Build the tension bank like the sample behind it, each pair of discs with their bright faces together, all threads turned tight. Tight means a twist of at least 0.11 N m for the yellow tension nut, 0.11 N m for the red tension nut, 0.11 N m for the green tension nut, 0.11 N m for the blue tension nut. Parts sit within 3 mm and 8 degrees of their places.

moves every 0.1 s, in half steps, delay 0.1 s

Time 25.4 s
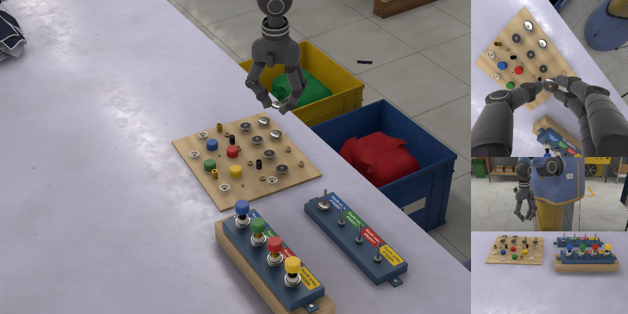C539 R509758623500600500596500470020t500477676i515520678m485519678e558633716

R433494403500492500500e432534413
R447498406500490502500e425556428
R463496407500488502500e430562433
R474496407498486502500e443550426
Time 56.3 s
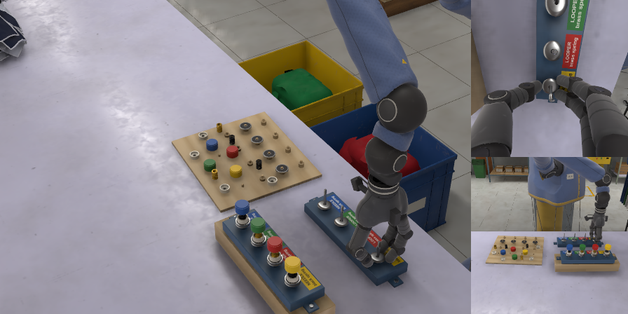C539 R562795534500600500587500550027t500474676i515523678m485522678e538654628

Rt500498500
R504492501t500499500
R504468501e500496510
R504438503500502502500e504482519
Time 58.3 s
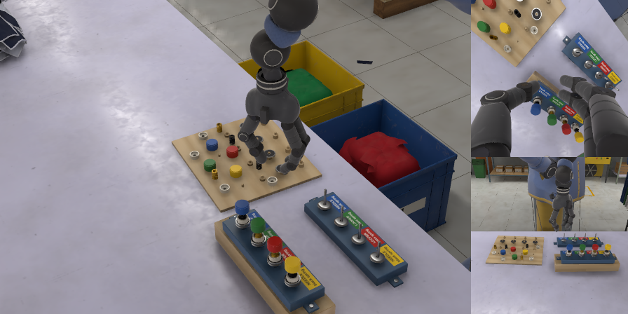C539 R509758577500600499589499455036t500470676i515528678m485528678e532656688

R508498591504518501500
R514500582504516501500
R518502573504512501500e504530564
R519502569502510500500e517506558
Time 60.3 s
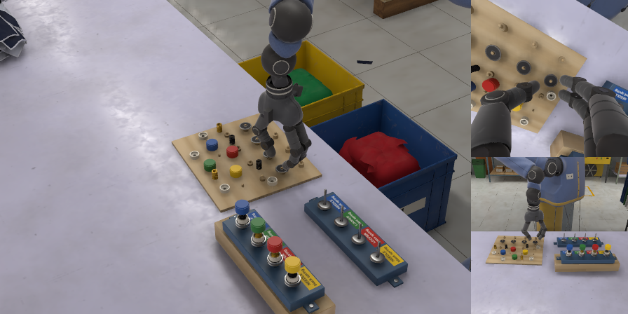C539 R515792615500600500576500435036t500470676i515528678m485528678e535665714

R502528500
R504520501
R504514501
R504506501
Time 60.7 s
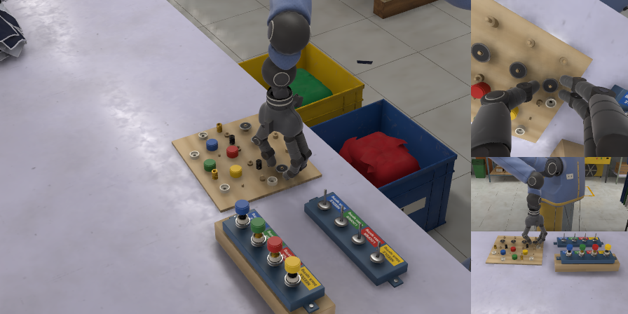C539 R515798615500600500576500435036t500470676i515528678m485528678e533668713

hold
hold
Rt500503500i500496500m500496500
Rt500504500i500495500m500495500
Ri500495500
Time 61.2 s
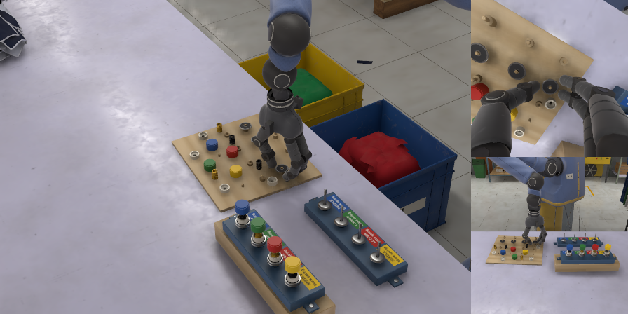C539 R515798615500600500576500435031t500472676i515526678m485526678e533668713

Rt500504500i500495500m500495500
Rt500504500i500495500m500495500
Rt500504500i500495500m500495500
Rt500504500i500495500m500495500
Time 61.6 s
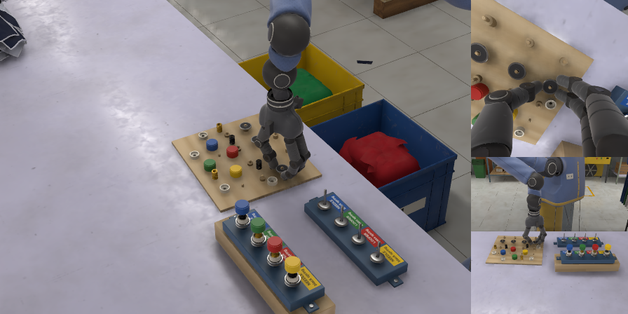C539 R515798615500600500576500435022t500476676i515521678m485521678e533668713

Rt500499500i500499500m500495500
Rt500503499i500497499m500498499
Rt500507498i500495498m500496498
Rt500509497i500494498m500496498
Rt500507498i500496499m500497499
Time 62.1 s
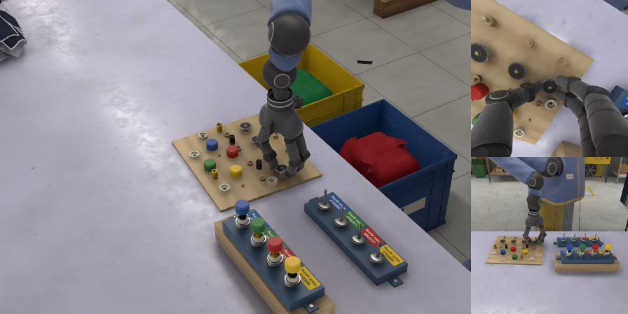C539 R515798615500600500576500435019t500477676i515519678m485519678e533668713

Rt500507498i500494498m500496499
hold
Rm500495498
hold
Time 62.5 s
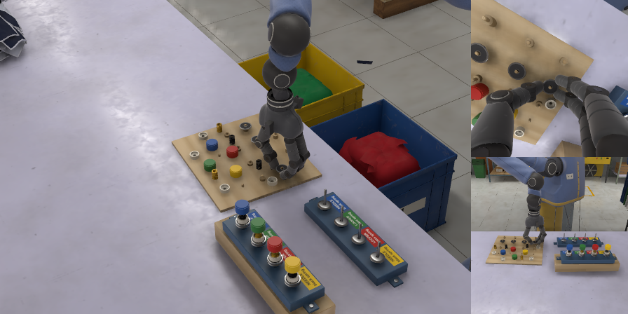C539 R515798615500600500576500435019t500478676i515519678m485519678e533668713

R502490500t500507498m500494498
R502482500500496500500i500493498
R502466500500484500500t500508497
R505450497500472500500
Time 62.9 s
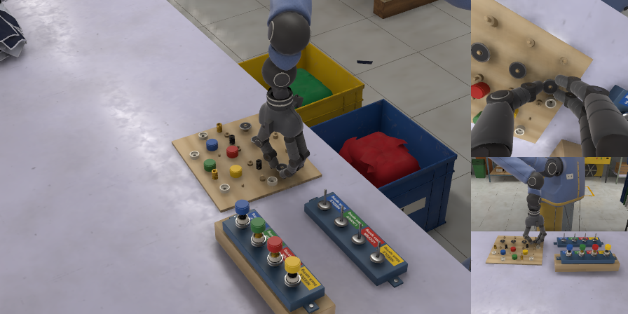C539 R515796615500600500578500437019t500478676i515519678m485519678e534666714

R513424484500460500500e522450494
R525406464500450500500e523440476
R541416435500438500500t500509497i500492497m500494498e514442450
R554442411500430500500m500493498
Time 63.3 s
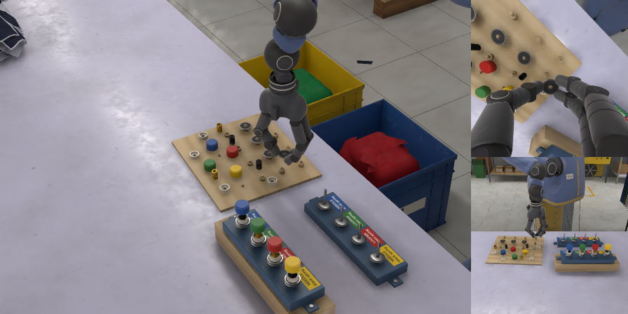C539 R518780609500600500593500464018t500478676i515519678m485519678e539654708

R558468403498430500500e488476416
R555484405498434500500e488482416
R552494412498436498500
R551496418498438500500
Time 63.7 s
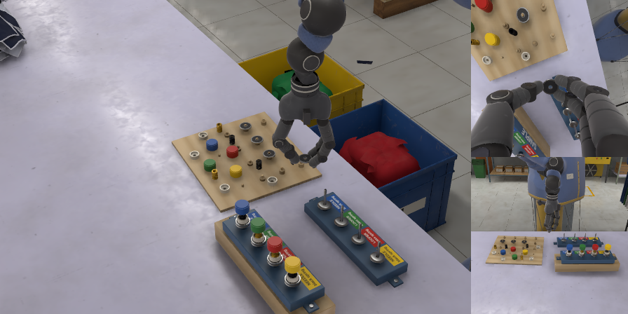C539 R531775587500600501598500520018t500478676i515519678m485519678e538646688

R542498433496446499500
R529504455496460499500
R515510476498474500500
R505514493
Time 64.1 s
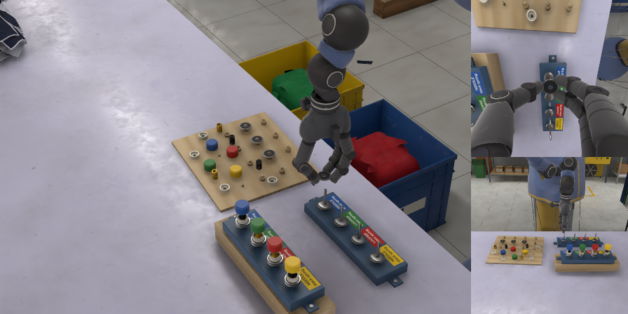C539 R538776577500600501588500547018t500478676i515519678m485519678e539642676

R502512498
R504510503
R504508501498500500500
R504506501
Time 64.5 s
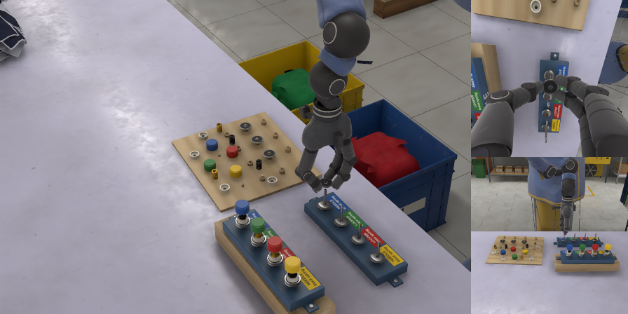C539 R538779576500600500587500550018t500478676i515519678m485519678e538643675

R502504500
R502502500
hold
hold
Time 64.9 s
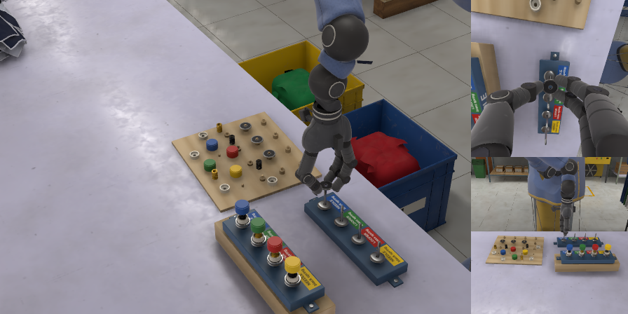C539 R538781576500600500587500550018t500478676i515519678m485519678e538644675

hold
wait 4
R502502502
R502504502
R502506502
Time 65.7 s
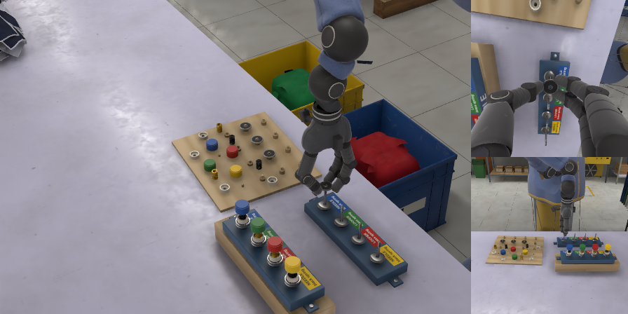C539 R538782576500600500587500550018t500478676i515519678m485519678e538645675

R502504502
R504504501
R504506501
R504514501
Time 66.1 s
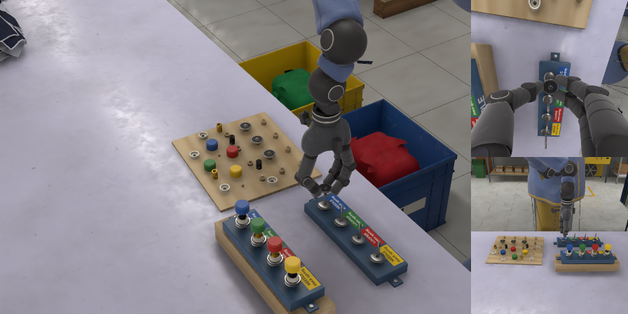C539 R538784576500600500587500550018t500478676i515519678m485519678e537645675

R502522502
R502528502
R502530500
R504528501
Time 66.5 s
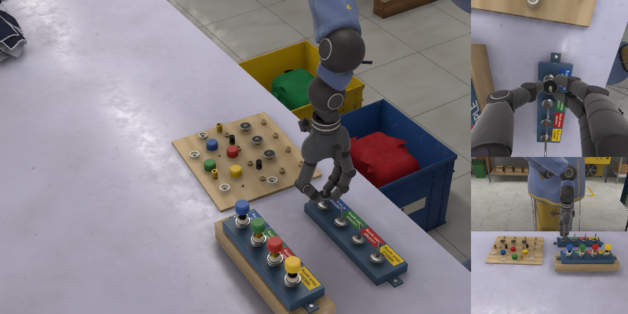C539 R538789576500600500587500550018t500478676i515519678m485519678e535648673

R504522501t500507498i500494498m500495498
R502512500t500502499i500498499m500498499
R502504500t500499500i500501500m500501500
Rt500498500i500502500m500502500
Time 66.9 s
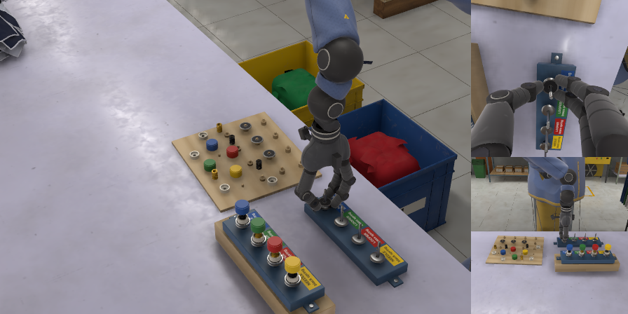C539 R538793576500600500587500550021t500477676i515520678m485520678e534650671

Rt500497500i500503500m500503500
Rt500496500i500504500m500504500
Rt500493500i500509500m500508500
Rt500496500i500507500
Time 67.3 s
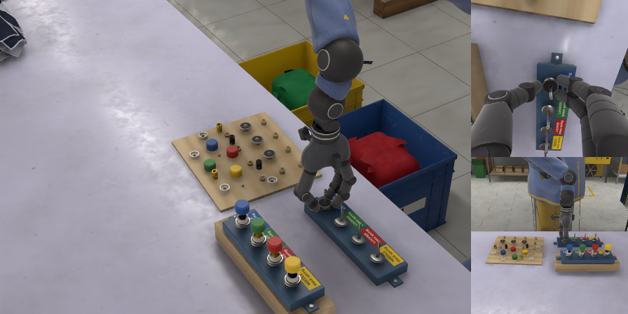C539 R538793576500600500587500550029t500472676i515524678m485524678e534650671

hold
R504492503i500501500
R504468503500502500500
R502440500500504500500
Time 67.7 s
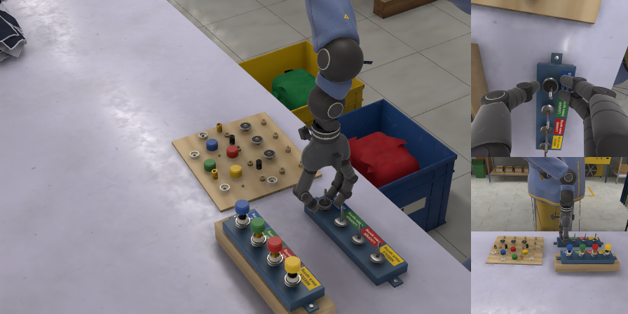C539 R538791576500600500587500549036t500470676i515529678m485529678e534649672

R502418502500508500500
R497416514502516500500
R479436547502528500500
R458462579500538500500
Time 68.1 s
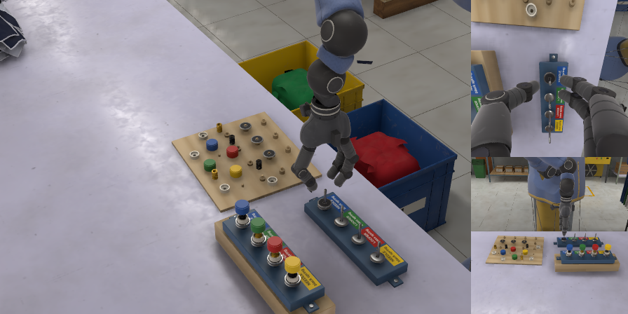C539 R536776580500600500592500539036t500470676i515529678m485529678e539644682

R448482600500542500500e499530606
R447494604502544500500e525490580
R447498606502548500500e549456561
R443496611502552500500e545470570
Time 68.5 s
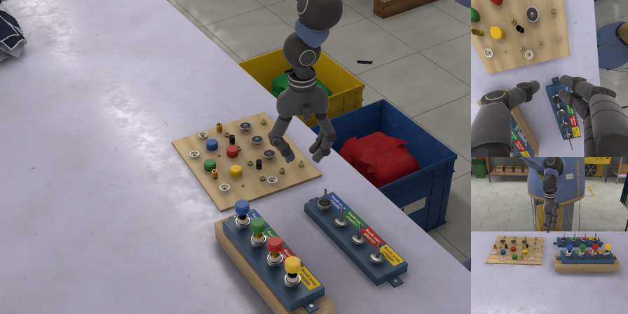C539 R523774601500600499600500507036t500470676i515529678m485529678e544643701

R441502615502554500500e526506583
R438514616502552500500e517524581
R448532598502546500500
R464550570502536500500
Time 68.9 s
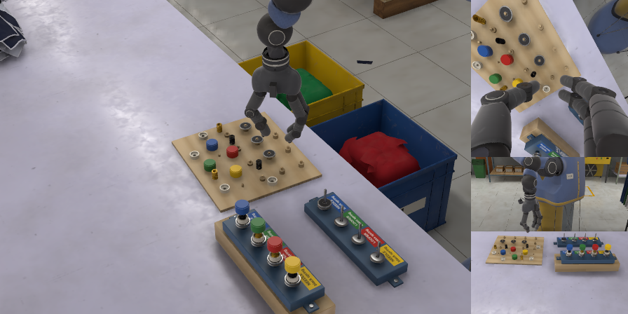C539 R511776624501600499596499471036t500470676i515529678m485529678e549645719

R480554539504524501500
R495548515504514501500
R504536503
R504524501
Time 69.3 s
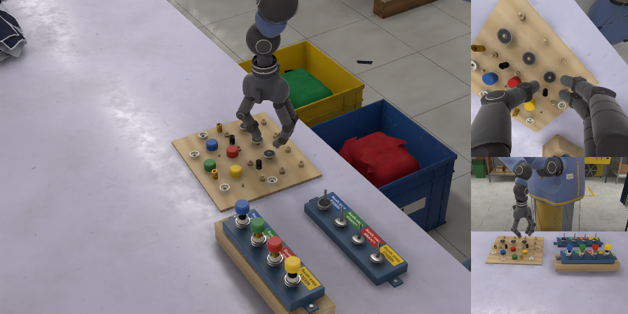C539 R508787629501600500591499459036t500470676i515529678m485529678e545651720

R504510501500500502500
R504502501
hold
hold
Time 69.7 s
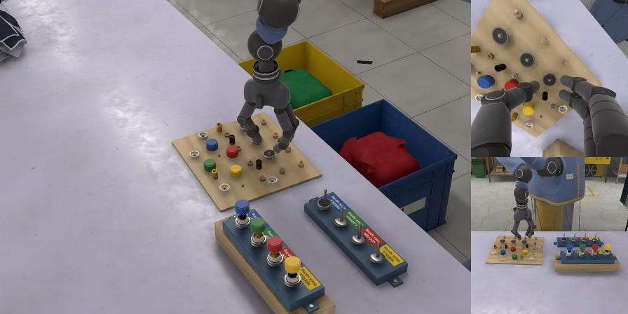C539 R508789630500600500591500459036t500470676i515529678m485529678e545652720

R502514502
R501530504
R501536504
R502530502
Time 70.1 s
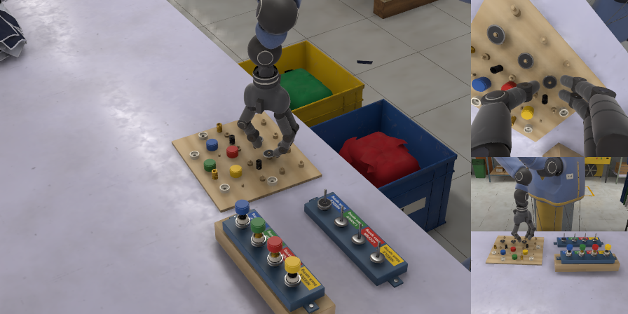C539 R508794630500600500591500459036t500470676i515529678m485529678e543655720

R504520501
R504514501
hold
hold
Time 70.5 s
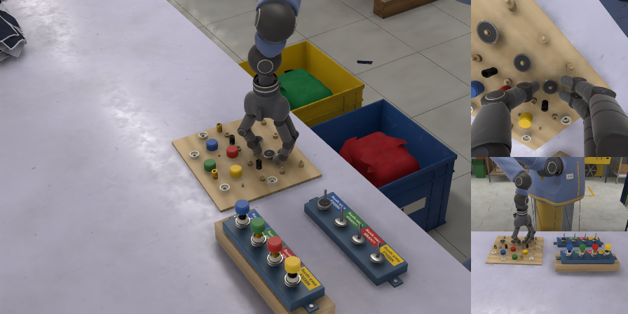C539 R508798630500600500591500459036t500470676i515529678m485529678e541658720

Rt500503500i500495500m500496500
Rt500504500m500495500
Rt500504500i500495500
Rt500504500i500495500m500495500
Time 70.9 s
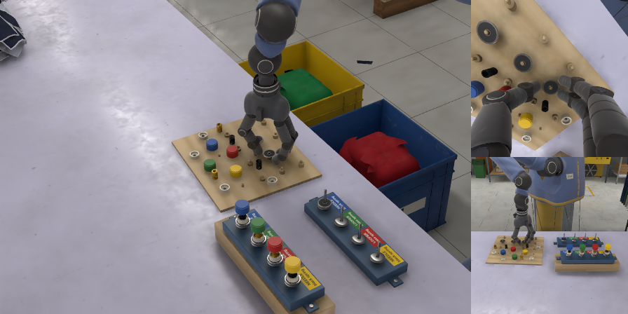C539 R508798630500600500591500459029t500473676i515524678m485525678e541658720

Rt500504500i500495500m500495500
Rt500504500i500495500m500495500
Rt500501500i500495500m500495500
Ri500498499m500499499
Rt500505498i500496498m500496498
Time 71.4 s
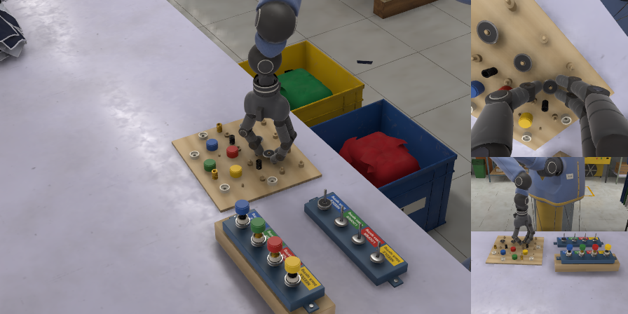C539 R508798630500600500591500459023t500475677i515520679m485521679e541658720

Rt500509497i500494497m500494497
Rt500510497i500493498m500493498
hold
Rm500493498
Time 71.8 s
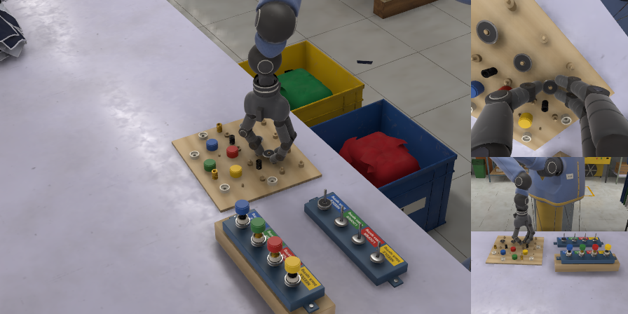C539 R508798630500600500591500459020t500477676i515519678m485520678e541658720

Ri500494498
hold
hold
R504492501
R504482501
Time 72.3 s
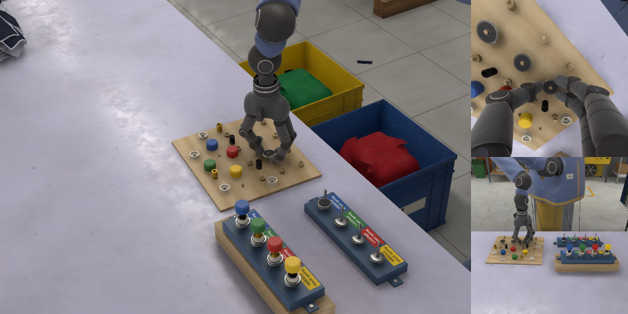C539 R508798630500600500591500459020t500477676i515519678m485520678e541657720

R502462500500498500500
R502440500
R500408498500496500500e532452502
R499380494500494500500e543438500
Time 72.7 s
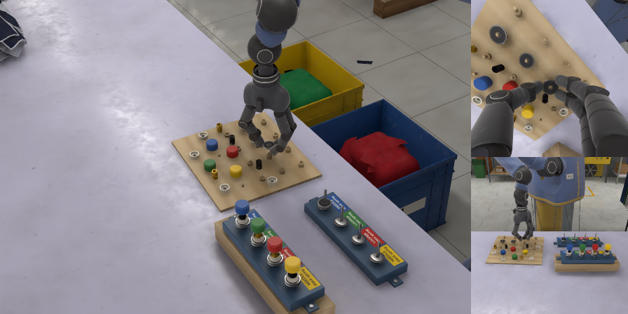C539 R507783630500600500592500461020t500477676i515519678m485520678e546651721

R495364485500494500500e544434492
R491368472500492500500e532448482
R483404440500488500500e496478456
R475444411500484500500e455520438
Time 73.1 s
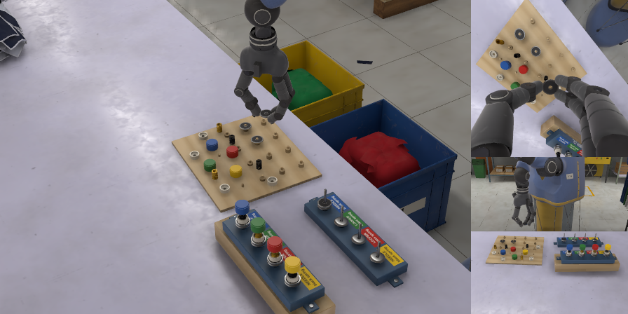C539 R506761623499600500594500467020t500477676i515519678m485520678e553639717

R475476399500484498500e427556435
R484492403500484498500e425570438
R493498411500482500500e445544430
R506496407500478502500
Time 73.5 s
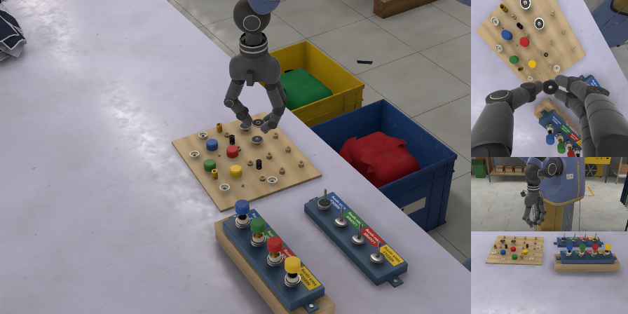C539 R501758600501600501598500480020t500477676i515519678m485520678e541648703

R522492398500474502500
R542494390498470502500
R566498393498464500500
R591498402498458500500
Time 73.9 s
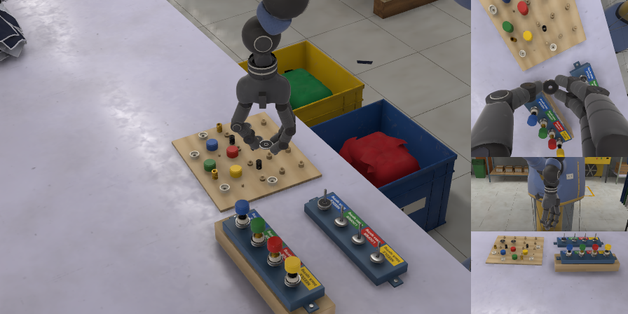C539 R509758580500600501600500500020t500477676i515519678m485520678e540642682

R614496421496454499500
R627498437496454499500
R631508455496454499500
R619528466498458500500
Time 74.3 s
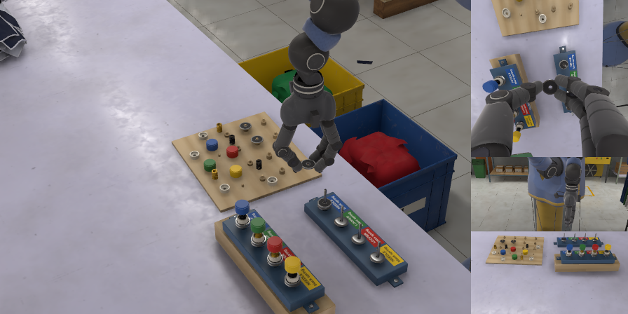C539 R538760564499600501593500537020t500477676i515519678m485520678e544635670

R584560480498468498500
R545578490498478498500
R516574499498488498500
R505552503
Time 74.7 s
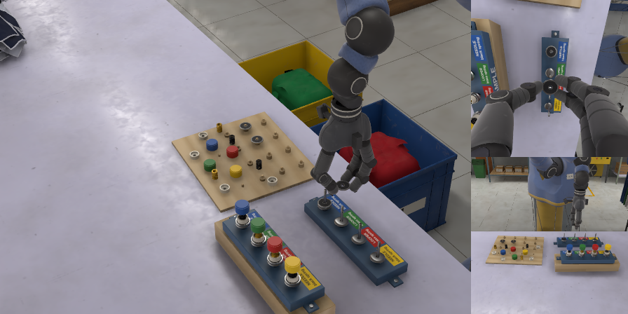C539 R545773562500600501587500549020t500477676i515519678m485520678e542638662

R505532505
R505518503
R504512501
R502510500
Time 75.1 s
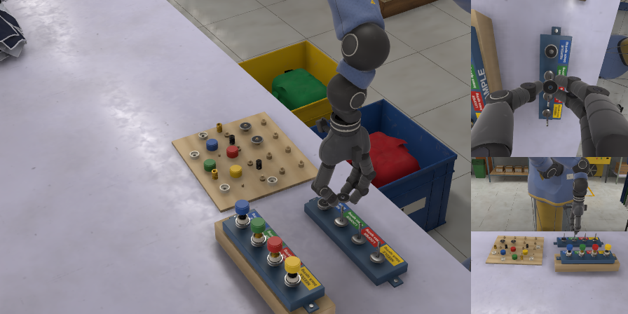C539 R546779562500600500587500549020t500477676i515519678m485520678e540641661

R502506500
R502504500
R504502501
R504500503
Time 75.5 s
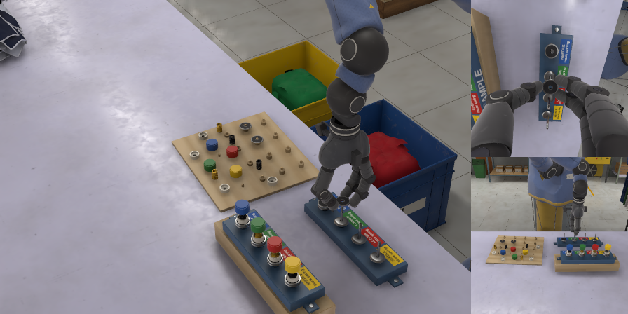C539 R546781562500600500587500549020t500477676i515519678m485520678e539642660

hold
hold
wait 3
R502502500
R502504500
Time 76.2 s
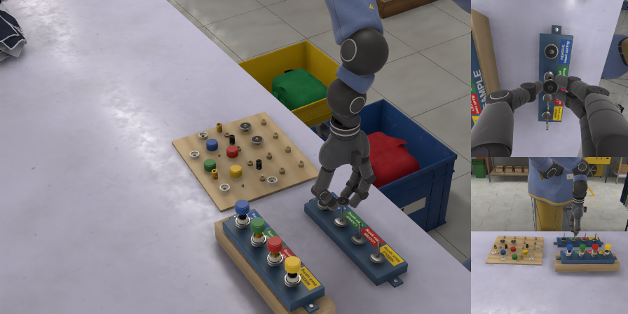C539 R546781562500600500587500549020t500477676i515519678m485520678e539642660

R502506500
R504504501
R504504501
R504506501
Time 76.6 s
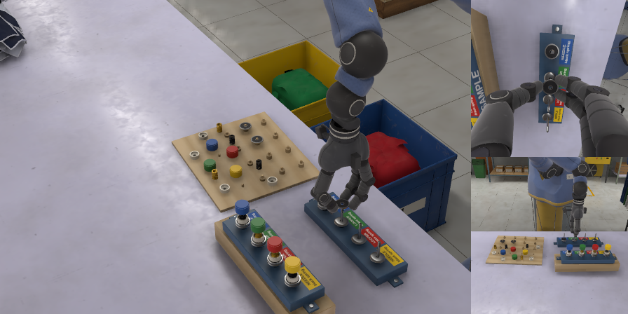C539 R546783562500600500587500549020t500477676i515519678m485520678e539643660

R504514501
R502522502
R502528502
R502530500
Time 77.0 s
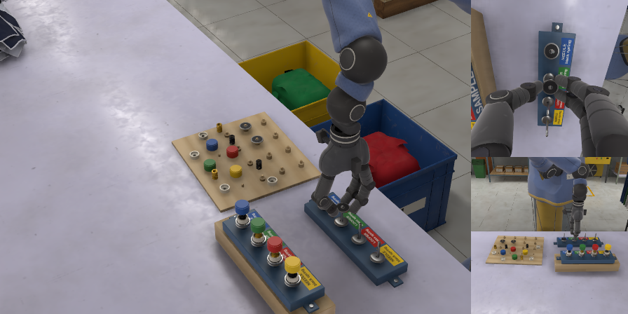C539 R546787562500600500587500549020t500477676i515519678m485520678e537645658

R504528501
R504522501t500506498i500495498m500495498
R502512500t500502499i500498499m500498499
R502504502t500499500i500501500m500501500
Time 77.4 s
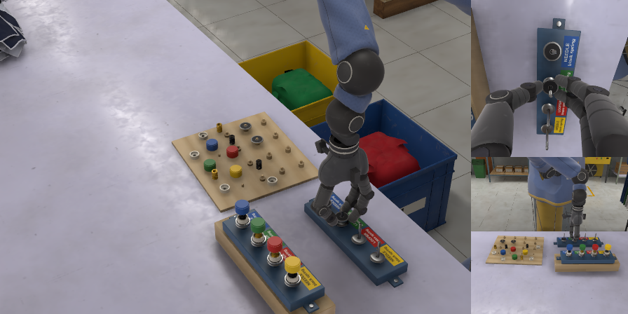C539 R546793562500600500587500549021t500477676i515519678m485521678e536647656

R504500503t500498500i500502500m500502500
R504498501t500497500i500504500m500503500
Rt500496500i500505500m500504500
R502496500t500495500i500507500m500506500
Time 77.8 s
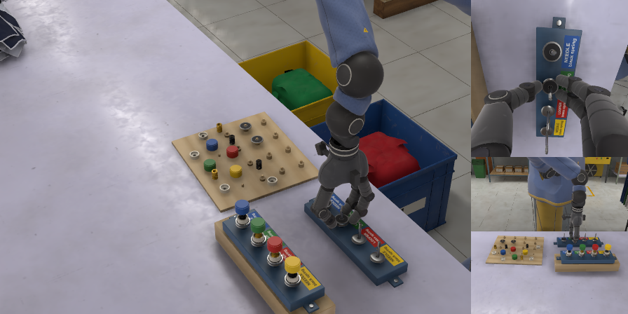C539 R546793562500600500587500549027t500474676i515523678m485524678e536648656

Rt500497500i500506500
R502492502
R504468501
R504440501500502500500
